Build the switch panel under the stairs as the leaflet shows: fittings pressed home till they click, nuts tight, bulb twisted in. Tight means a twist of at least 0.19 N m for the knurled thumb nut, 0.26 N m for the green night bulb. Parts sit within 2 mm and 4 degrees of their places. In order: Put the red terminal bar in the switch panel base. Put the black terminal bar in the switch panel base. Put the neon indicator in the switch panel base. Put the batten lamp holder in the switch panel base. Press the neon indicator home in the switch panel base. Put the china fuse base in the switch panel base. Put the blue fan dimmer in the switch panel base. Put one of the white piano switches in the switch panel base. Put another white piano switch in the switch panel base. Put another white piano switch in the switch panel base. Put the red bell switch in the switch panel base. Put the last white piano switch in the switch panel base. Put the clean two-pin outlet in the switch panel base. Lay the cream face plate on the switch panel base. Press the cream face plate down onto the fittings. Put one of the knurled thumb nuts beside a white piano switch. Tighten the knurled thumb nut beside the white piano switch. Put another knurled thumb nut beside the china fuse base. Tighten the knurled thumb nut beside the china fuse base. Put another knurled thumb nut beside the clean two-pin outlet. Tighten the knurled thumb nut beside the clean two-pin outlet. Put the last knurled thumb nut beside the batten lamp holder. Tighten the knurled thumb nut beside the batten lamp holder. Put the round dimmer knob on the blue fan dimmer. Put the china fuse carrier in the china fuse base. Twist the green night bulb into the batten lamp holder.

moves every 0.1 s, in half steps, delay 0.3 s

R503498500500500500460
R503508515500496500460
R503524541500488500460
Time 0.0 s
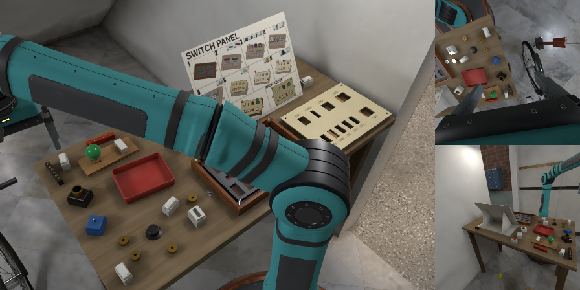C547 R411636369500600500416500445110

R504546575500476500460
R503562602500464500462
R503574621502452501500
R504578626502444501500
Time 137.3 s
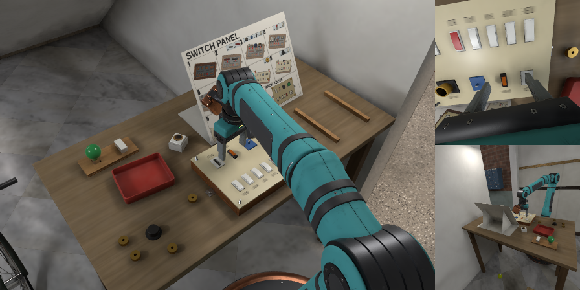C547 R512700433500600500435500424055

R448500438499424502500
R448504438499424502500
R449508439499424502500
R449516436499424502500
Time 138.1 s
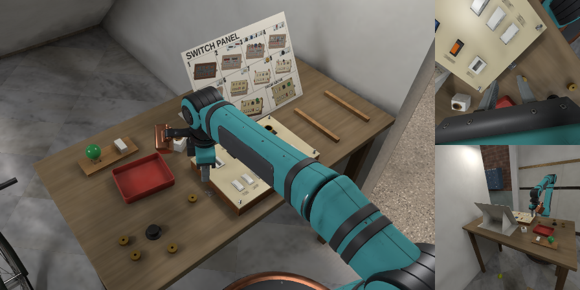C547 R493701410500600501521501402040

R485552480497480500500
R495536491
hold
R501502498502500501500
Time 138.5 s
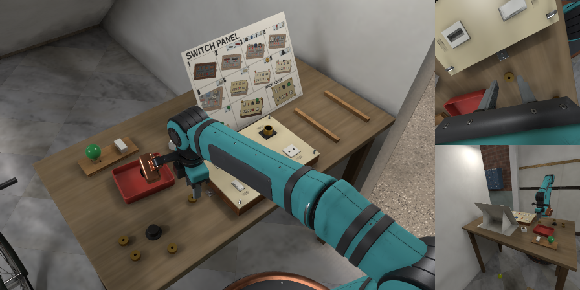C547 R487710404500600500546500411040

hold
hold
hold
hold
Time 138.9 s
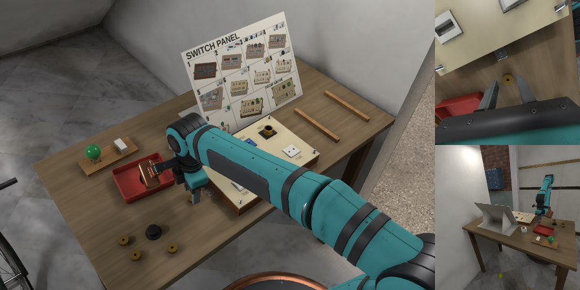C547 R487712403500600500546500411040

R503500500
hold
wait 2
R501516498
R502530497
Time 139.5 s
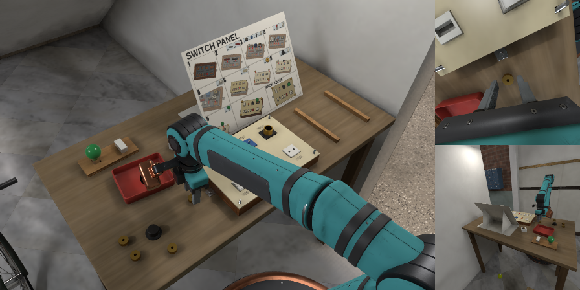C547 R487712403500600500546500411040

R502530497
R501514498500500500475
hold
hold
hold
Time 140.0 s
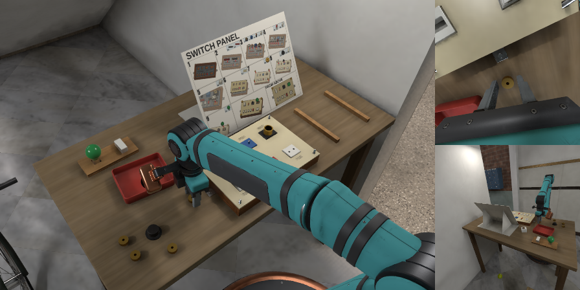C547 R487716403500600500546500411036

R501494498500498500500
R504470498500490500500
R507444498500478500500
R517422495500458500500
R526414493500438500500
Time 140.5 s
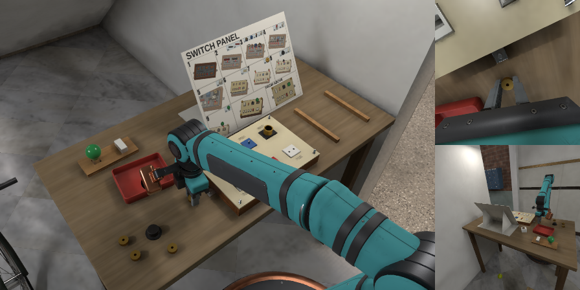C547 R487716403500600500547500412023

R543424488500424500500
R555438485500418500500
R566460481500418500500
R572474481501418498500
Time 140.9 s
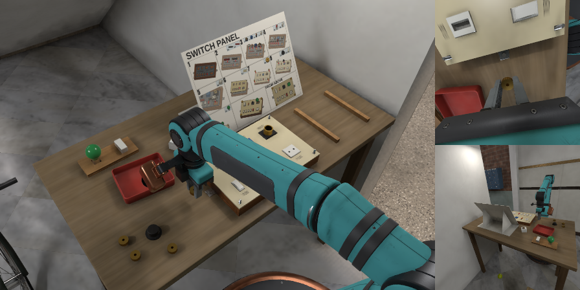C547 R490703403500600500570500428023

R579488478500418497500
R584496478500418497500
R587506478500426497500
R583516479501438498500
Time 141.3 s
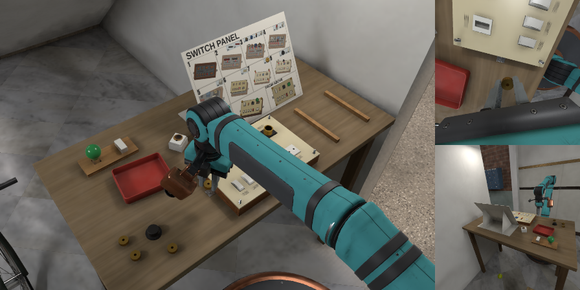C547 R501696399499600500596501471023

R564528484501460498500
R542536490500480497500
R519528495
R508516499
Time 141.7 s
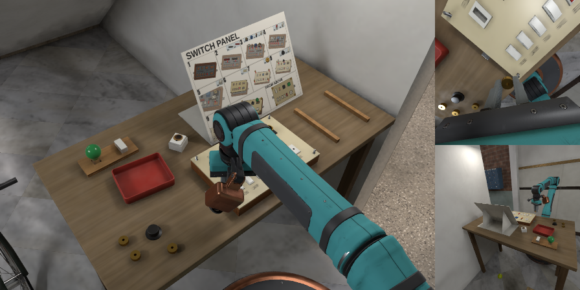C547 R516698396499600500599501514024

hold
hold
hold
R500500500
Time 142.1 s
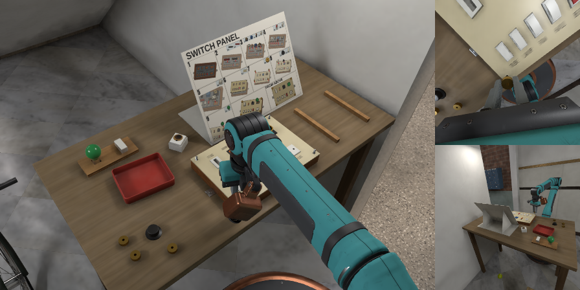C547 R519702395500600500598500520024

R498502499
R498506499
R501508498
R501510498
R501512498
R501512498
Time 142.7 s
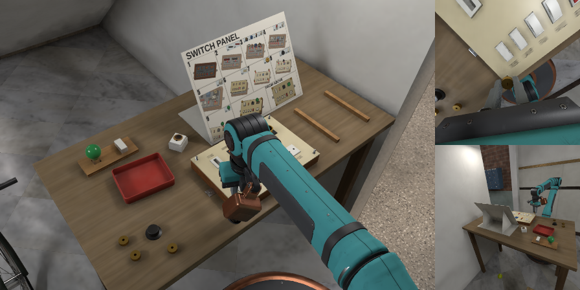C547 R519703395500600500598500519024

R501512498
R501510498
hold
R501498498
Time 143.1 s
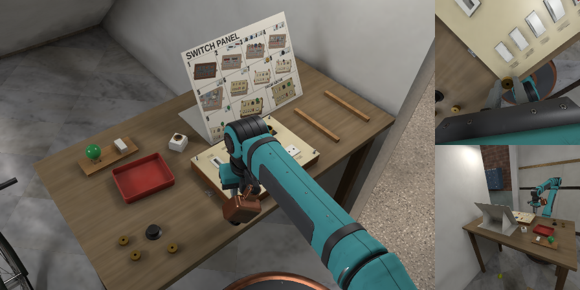C547 R519705395500600500598500519024

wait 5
R501500498500544500500
R501500498500590500500
R501502498500622500500
R501502498500630500500
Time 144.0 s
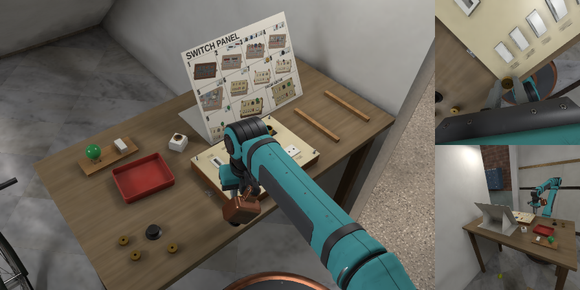C547 R519705395500600500598500518024

R501502498499632502500
R501502498499634502500
R500502500500634500500
R500502500500634500500
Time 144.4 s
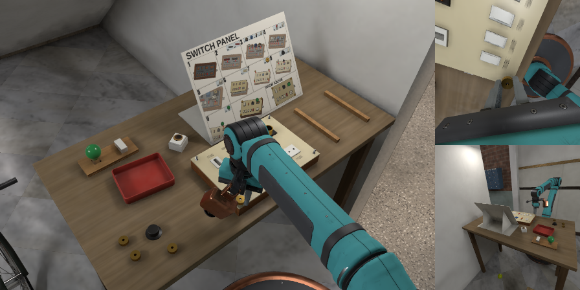C547 R519706395500600500587500450024

R500502500500634500500
R500502500502634501500
R500502500502634501500
R500502500502634501500
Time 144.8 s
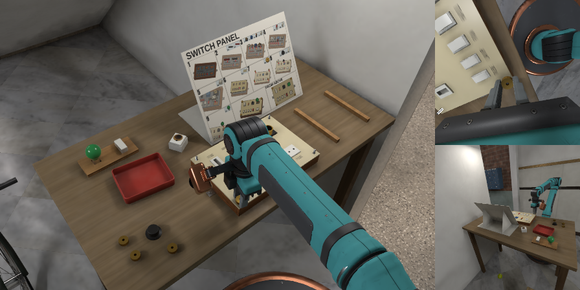C547 R519706395500600500523500403024

R500502500500634500500
R500502500500634500500
R502502501500632500500
R502502501500632500500
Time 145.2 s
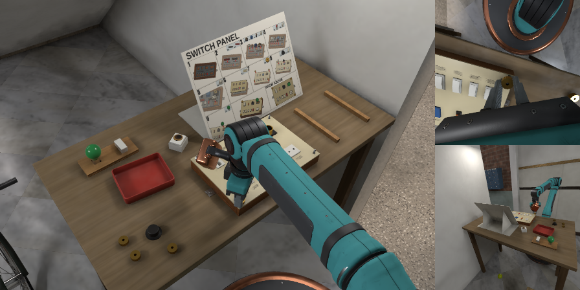C547 R519706395500600500445500416024

R503502500500634500500
R503502500500634500500
R503502500500634500500
R503502500500634500500
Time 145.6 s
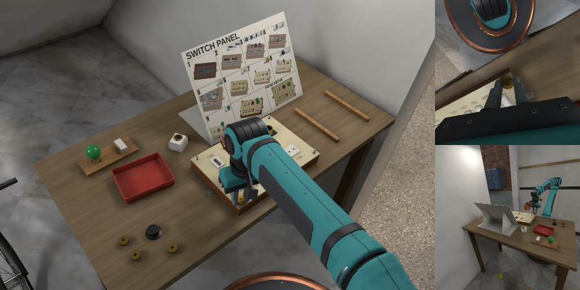C547 R519706395500600500404500472024

R503502500498634499500
R503502500498634499500
R503502500498632499500
R503502500500632500500
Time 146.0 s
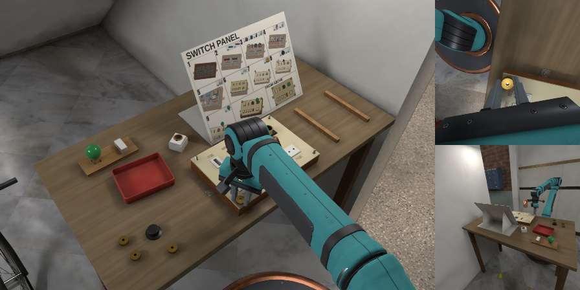C547 R519706395499600501419499559024

R501502498499634502500
R501502498499634502500
R501502498497634500500
R501502498497634500500
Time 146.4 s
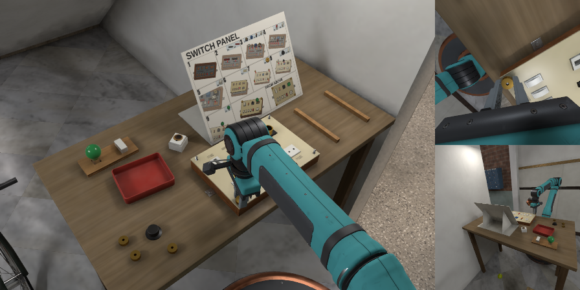C547 R519706395500600501477499597024

R501502498497612500500
R501502498499570502500
hold
hold
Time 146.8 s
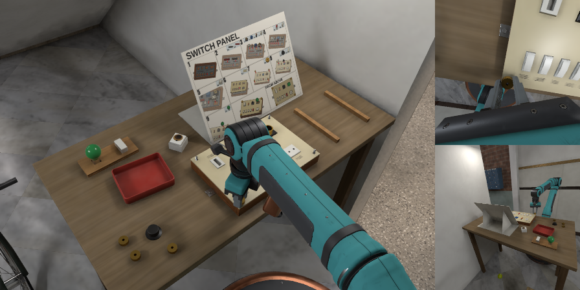C547 R519706395500600501563500578024

hold
R501502498498502499500
hold
hold
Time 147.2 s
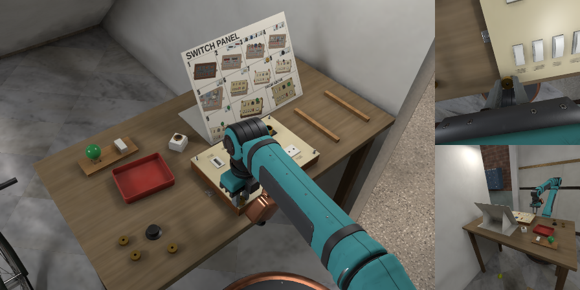C547 R519706395500600501577500563024

hold
R500498500500500500500
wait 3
R501500498500456500514
R501502498500414500510
R501502498500380500500
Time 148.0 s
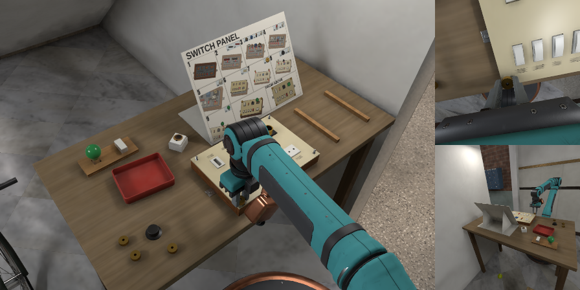C547 R519706395500600500578500563024

R502500501500372500500
R502500501500368500500
R502500501501368498500
R500500500501368498500
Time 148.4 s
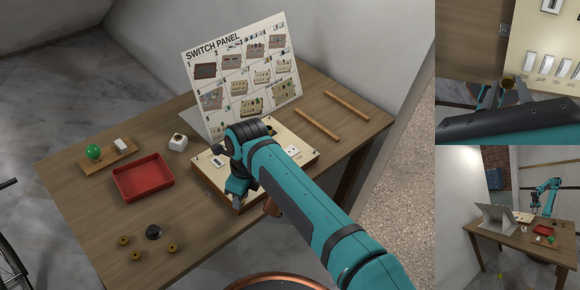C547 R519706395500600500528500596034

R500498500501368498500
R500498500500368500500
R500498500500368500500
R501498498502368501500
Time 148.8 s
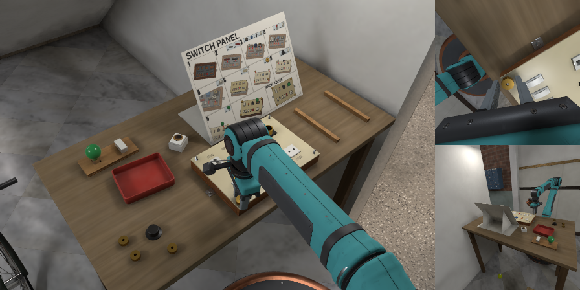C547 R519706395500600500449500586034

R501498498502368501500
R503498500500368500500
R502500501500368500500
R502500501500368500500
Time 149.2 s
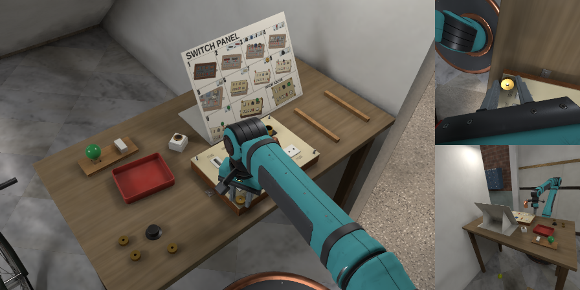C547 R519706395500600500403500523034

R500500500500368500500
R500498500500368500500
R500498500500368500500
R502498501499368502500
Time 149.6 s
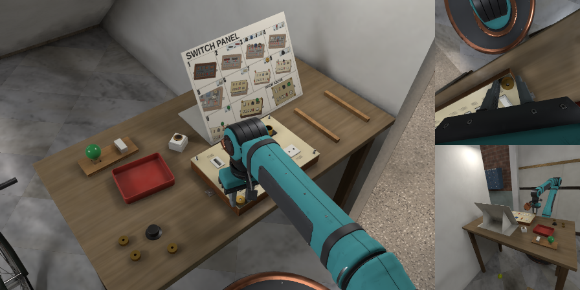C547 R519706395500600500416500445034

R502498501499368502500
R502500501500368500500
R500500500500368500500
R501500498500368500500
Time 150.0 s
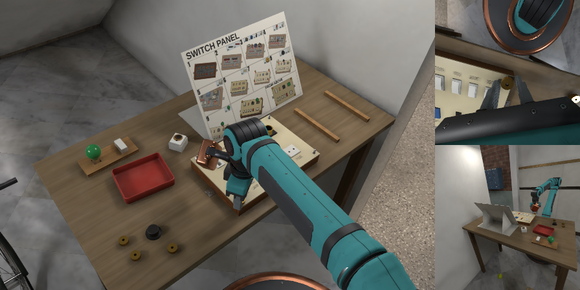C547 R519706395500600500482500402034

R501498498500368500500
R500498500500368500500
R500498500500368500500
R502500501498368499500
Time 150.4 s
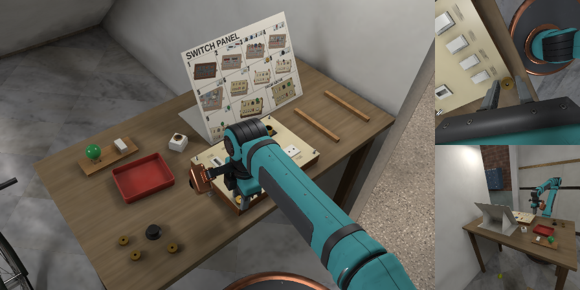C547 R519706395500600501559500419034

R502500501498368499500
R502500501498386499500
R500498500500426500500
R500498500500484500481
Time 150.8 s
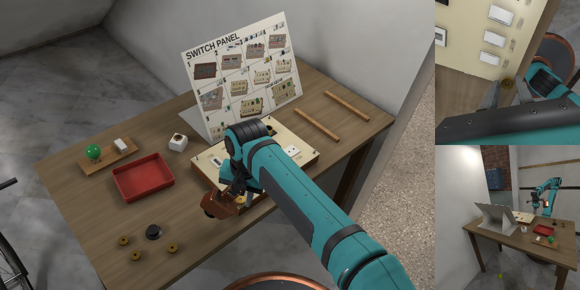C547 R519706395500600500599500487034

R500498500500550500500
R500498500500598500500
R502500501500624500500
R502500501500632500500
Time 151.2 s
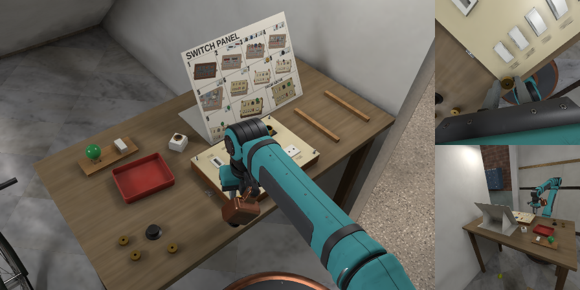C547 R519706395500600500599500514024

R502500501500634500500
R503500500500634500500
R503500500500632500500
R503500500500632500500
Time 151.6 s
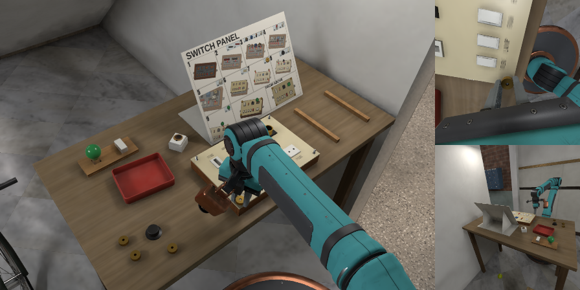C547 R519706395500600500577500436024

R503500500500632500500
R503500500500632500500
R503500500500632500500
R503500500500632500500
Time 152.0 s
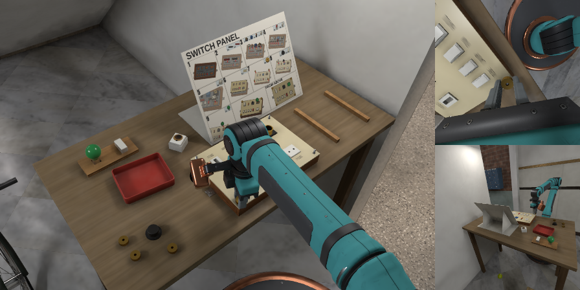C547 R519706395500600500507500400024

R503500500500632500500
R501500498500632500500
R501500498500632500500
R501500498500632500500
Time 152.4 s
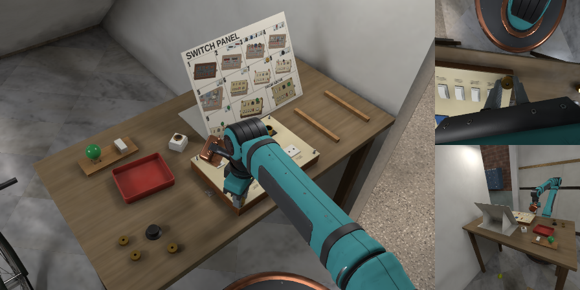C547 R519706395500600500440500420024

R501500498500632500500
R501500498500632500500
R501500498500632500500
R501500498499632502500
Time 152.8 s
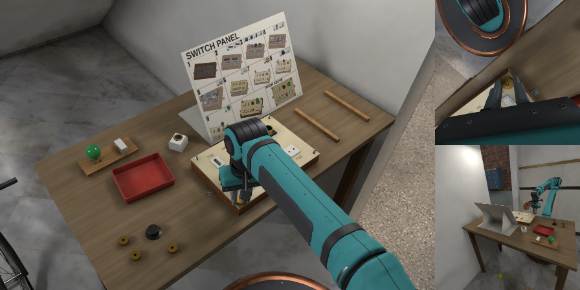C547 R519706395500600500401500488024

R501500498499632502500
R501500498499632502500
R501500498500632500500
R501500498500632500500
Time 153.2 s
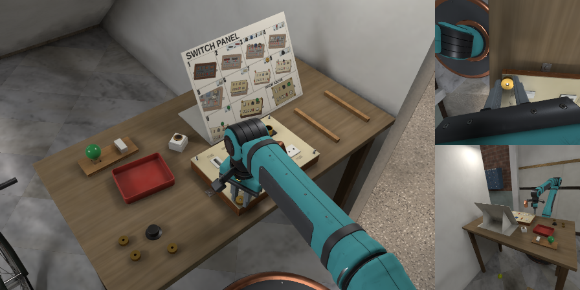C547 R519706395500600500423500564024

R501500498499632502500
R501500498499632502500
R500500500499634502500
R500500500499632502500
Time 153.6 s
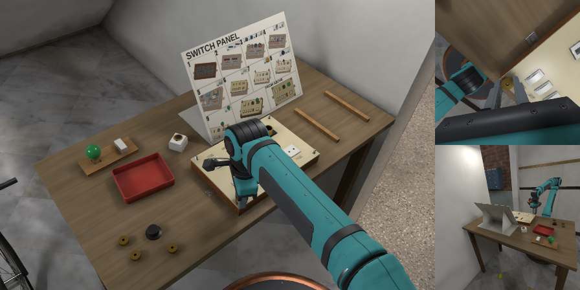C547 R519706395500600501503499600024

R500500500499600502500
R500500500499556502500
hold
hold
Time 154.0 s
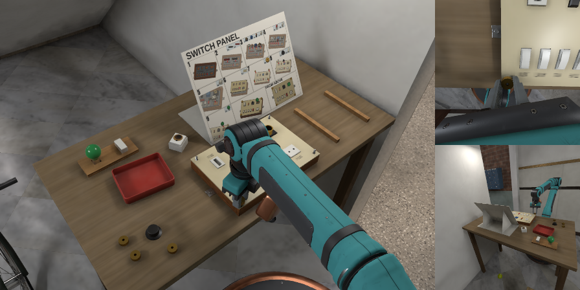C547 R519706395500600501567499574024

hold
R500498500500454500514
R500498500500410500510
R500498500500378500500
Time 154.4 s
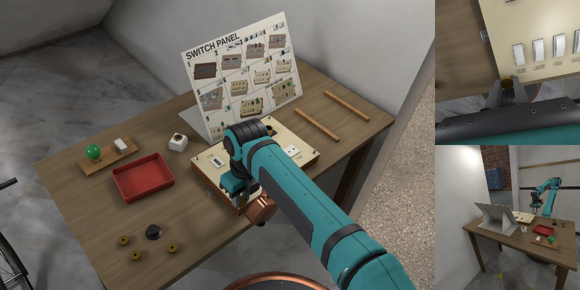C547 R519706395500600500578500563024

R500498500500370500500
R500498500500368500500
R503500500500368500500
R503500500501368498500
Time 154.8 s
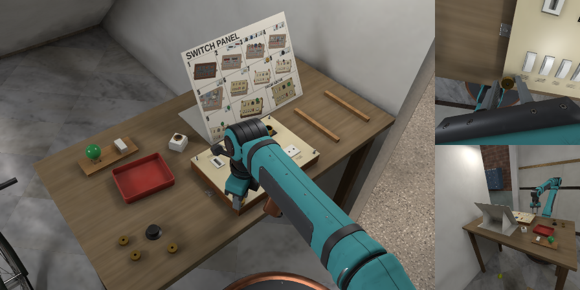C547 R519706395500600500526500596034

R502500501501368498500
R500498500501366498500
R500498500500368500500
R500498500500368500500
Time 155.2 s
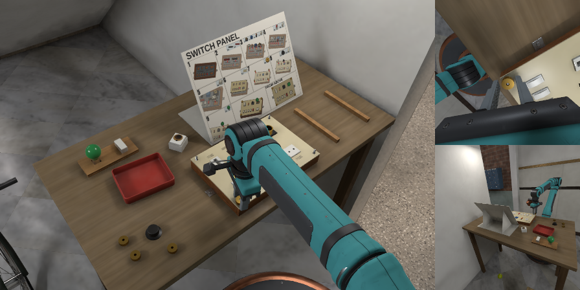C547 R519707395500600500457500590034

R500498500502368501500
R500498500502368501500
R503500500500368500500
R503500500500368500500
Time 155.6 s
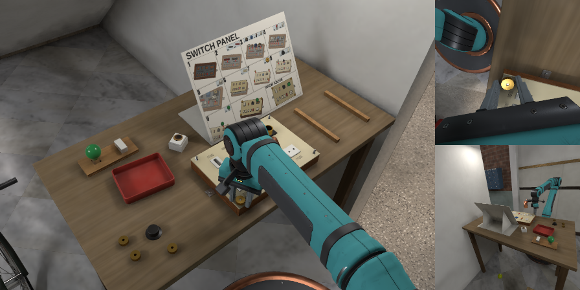C547 R519706395500600500405501531034

R502500501500368500500
R500498500500368500500
R500498500500368500500
R500498500500368500500
